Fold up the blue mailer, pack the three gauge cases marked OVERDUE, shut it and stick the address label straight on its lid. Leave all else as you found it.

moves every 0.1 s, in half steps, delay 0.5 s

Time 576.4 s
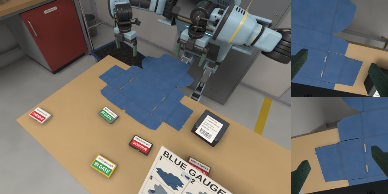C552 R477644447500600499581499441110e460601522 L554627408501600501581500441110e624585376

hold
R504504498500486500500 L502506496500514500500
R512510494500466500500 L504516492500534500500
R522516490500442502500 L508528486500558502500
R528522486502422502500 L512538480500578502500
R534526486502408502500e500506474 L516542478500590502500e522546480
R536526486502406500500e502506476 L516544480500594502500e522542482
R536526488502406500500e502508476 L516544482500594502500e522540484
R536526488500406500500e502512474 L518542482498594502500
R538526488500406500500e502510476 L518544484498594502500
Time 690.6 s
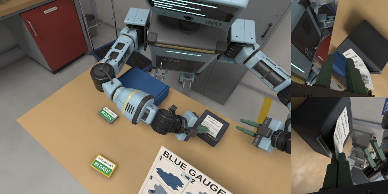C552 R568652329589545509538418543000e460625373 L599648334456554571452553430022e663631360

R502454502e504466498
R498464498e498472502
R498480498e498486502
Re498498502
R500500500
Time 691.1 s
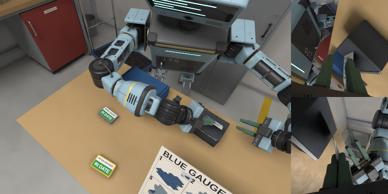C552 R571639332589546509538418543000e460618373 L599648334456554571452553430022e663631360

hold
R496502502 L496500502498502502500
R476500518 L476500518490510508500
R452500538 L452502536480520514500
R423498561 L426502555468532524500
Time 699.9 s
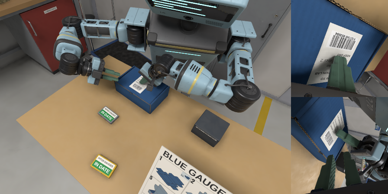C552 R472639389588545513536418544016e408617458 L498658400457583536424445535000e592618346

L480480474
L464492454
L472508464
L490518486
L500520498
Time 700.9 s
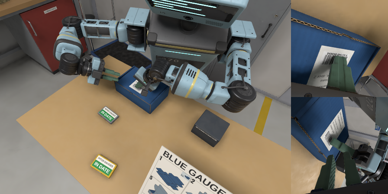C552 R472639389588545513536418544016e408617458 L493658393457583536424445535000e589620347

L500510500
L500512500
L500512500
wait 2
R498492498 L500492500e498488500
R496482498500500500540 L502472500500500498540e496474500
R494472498500500500540 L514454494500500500540
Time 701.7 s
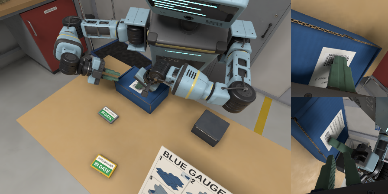C552 R472639390588545513536418544016e408617458 L493659393456582535425444535000e590621347

R494466500500500500540 L528450488500500500540
R494464500500500502540 L536448484500500500540
R492464498500500500540 L534450484500500500540
R492464498500500500540 L534452484500500500540
R492466498500500500532 L534452484500500500540
R496474498 L528462488500500500540e524478498
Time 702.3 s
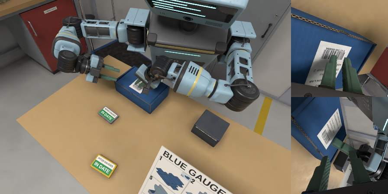C552 R471635389588545513536418544042e408617458 L495652392456583535424445535019e591617346

R496482500 L518474492500500498526e514480500
R498490500 L508488496
hold
hold
hold
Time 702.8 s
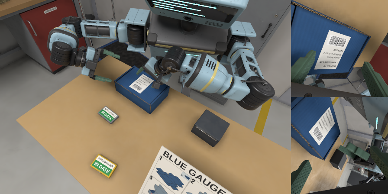C552 R469625389588546513537418544110e407617457 L504639387456583535424445535091e599612345

hold
hold
hold
hold
hold
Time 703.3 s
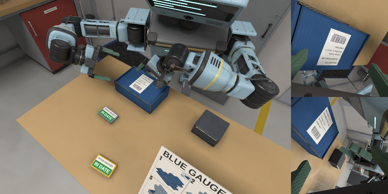C552 R469623389588546513536418544110e407616456 L506637386457583535424446535110e602609345

hold
hold
hold
hold
hold
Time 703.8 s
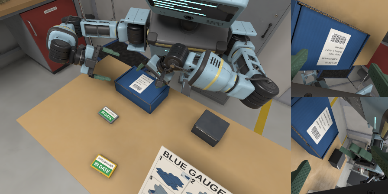C552 R469623389588546513536418544110e407616456 L506637386457583535424446535110e601609345

done
